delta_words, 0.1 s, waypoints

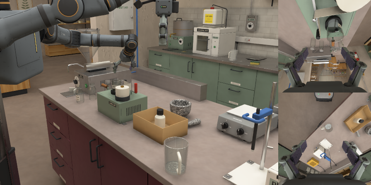R 81 123 911, 0 100 0, 13 0 99, 106. L -105 377 1591, -28 84 47, -86 -1 -50, 100. Camera 1550, 0 31 95, 100 1 0

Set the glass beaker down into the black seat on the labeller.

R away 1 tipaway 0 L right 11 up 4 away 9 cw 5
